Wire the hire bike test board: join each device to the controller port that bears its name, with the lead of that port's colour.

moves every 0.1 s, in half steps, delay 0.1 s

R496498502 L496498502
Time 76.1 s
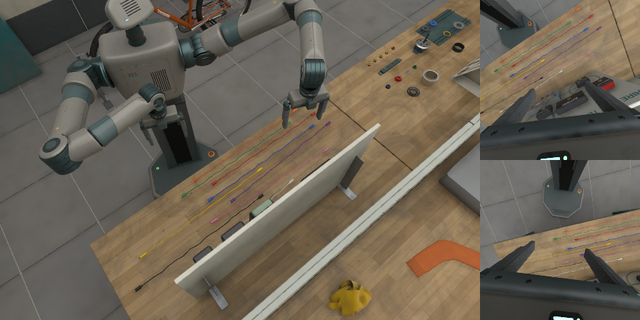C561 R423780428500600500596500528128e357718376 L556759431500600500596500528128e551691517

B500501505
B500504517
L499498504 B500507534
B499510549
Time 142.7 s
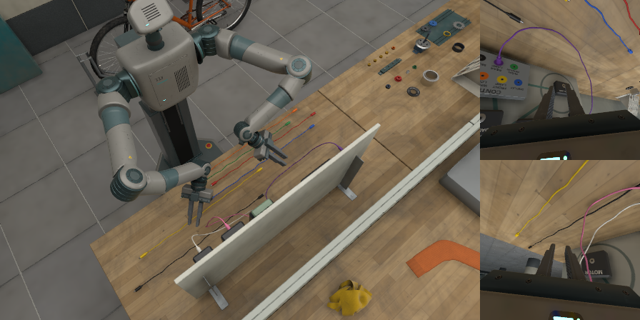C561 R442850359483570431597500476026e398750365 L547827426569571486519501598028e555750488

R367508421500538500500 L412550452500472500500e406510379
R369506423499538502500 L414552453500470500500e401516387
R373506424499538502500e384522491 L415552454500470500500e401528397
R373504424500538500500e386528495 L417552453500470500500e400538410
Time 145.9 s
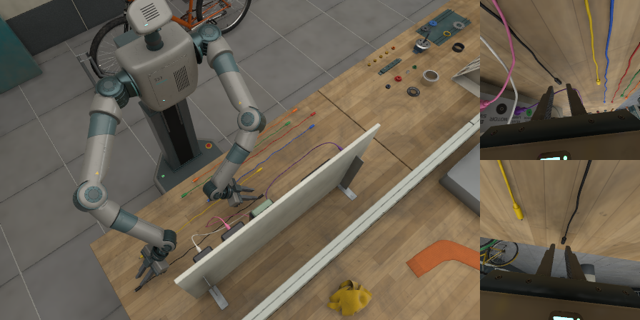C561 R385869303445570455564500423026e361767361 L512869403567571522469500595033e508776447

R485542469500502497500 L543544508
R482540474 L538540508500504500500
R484530481 L529532509
R487522491 L519522508
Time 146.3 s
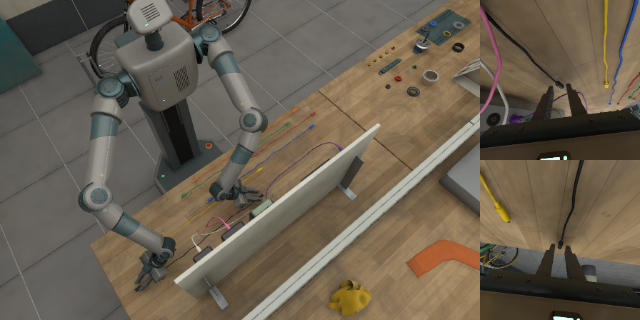C561 R383875298445571456563500422026e364772362 L518876404568571521471499596033e510779449

R491512495 L512512508
L508508506
R497502500
hold
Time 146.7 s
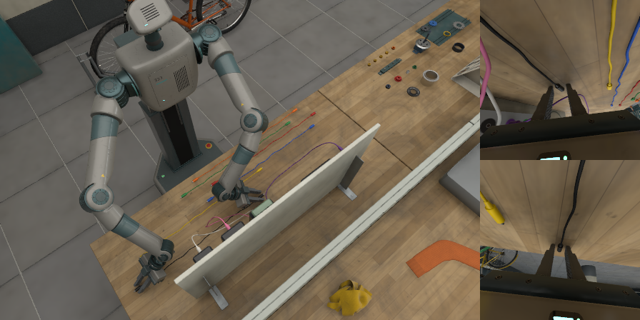C561 R382878296445571456563500422026e364774362 L520878404568571521471499596033e511781450

hold
hold
R500496503499500502474 L503500503500500500467
hold
L502500504
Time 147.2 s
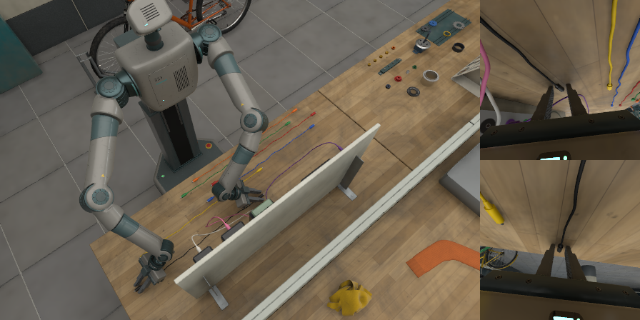C561 R381878296445571456563500422017e364774363 L520878404568571520472500596021e511781450

hold
R500492503 L500496503
R503472505500498500500 L496476505499502502500
R505450510500494500500 L488454505499504502500
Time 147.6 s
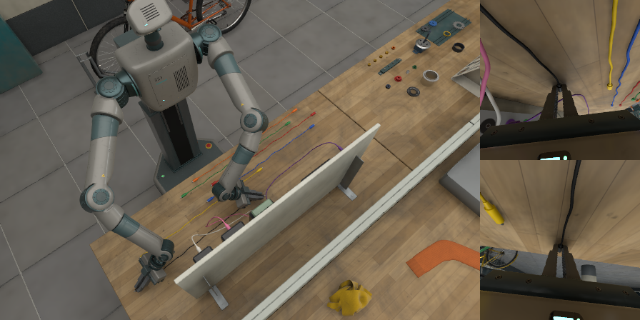C561 R381878296445571455563500422012e364774363 L520878404568571520471500596012e511781450

R509436521500480500500 L475440511500512500500
R511434533500466500500 L460440516500522500500
R510444540500456500500 L452448522500528500500
R512454542500454500500 L448456524500530500500
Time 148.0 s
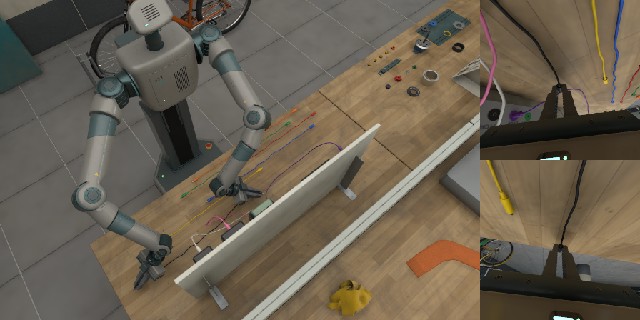C561 R383870298449571451570500428012e358768362 L517871405569571516477500597012e514775450

R511466536500462500500 L443462527500534500500
R512474529502468501500 L437464528500538500500
R514476530502468501500e457490508 L440462525500540500500
R519470537500460500500e439492514 L447460523500540500500
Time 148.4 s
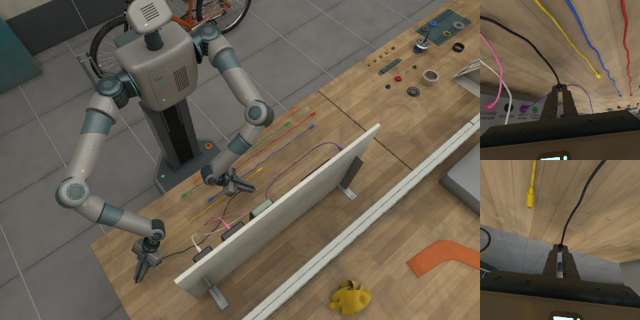C561 R384864304462571441584500446012e347762362 L508864409570571503496501600012e516768450

R525464545500454500500 L456454515500542500500
R533460551500452500500 L464448509500544500500
R543458555499454502500 L474440499500546500500
R551460557500456500500 L485438493500548500500
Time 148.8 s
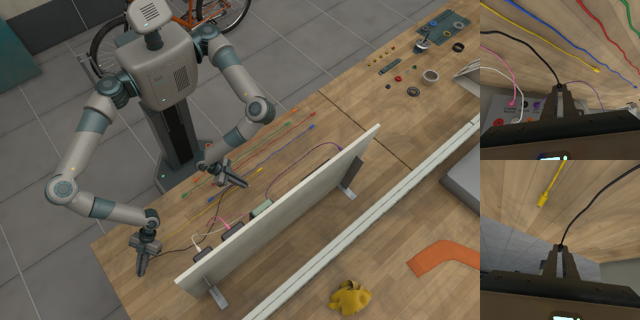C561 R387860309474571434593500463012e337759365 L501859411570571488516501599012e517761450

R567456560500458500500e468498510 L495442488500542500500
R581452566500456500500 L500450487500536500500
R593448576500454500500 L502460488500526500500
R600444583500450500500 L503466490501522498500
